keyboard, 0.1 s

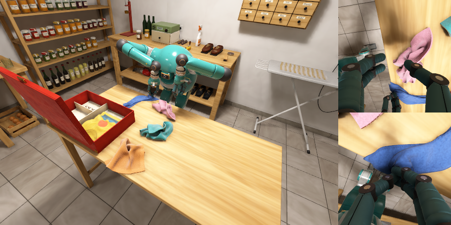R -96 687 1066, -11 99 -1, -99 -11 -5, 0, tips 0 1 144, 12 2 146, -12 2 146. L 90 575 909, 0 100 1, -65 1 -76, 35, tips 0 27 145, 12 -25 147, -12 -26 147. Base. Camera 714, 3 63 78, 100 -5 0

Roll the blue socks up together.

R> d1 r1 s1 e1 j1 L> x1
